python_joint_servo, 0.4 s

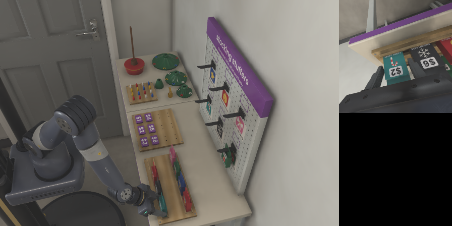R joints 47 48 106 -80 -27 41, 456 -273 46, 64 -2 -77, 3 100 0, 65. Torso joints 527. Base. Camera 336 -869 1177, 18 68 -71, 97 -26 0
arm.servo_j([0.815, 0.844, 1.856, -1.396, -0.479, 0.720])
arm.gripper.move(0.065)
torso.move(0.527)
base.move(0.000, 0.000, 0.000)

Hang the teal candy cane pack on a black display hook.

arm.servo_j([0.817, 0.841, 1.857, -1.402, -0.479, 0.726])
arm.gripper.move(0.053)
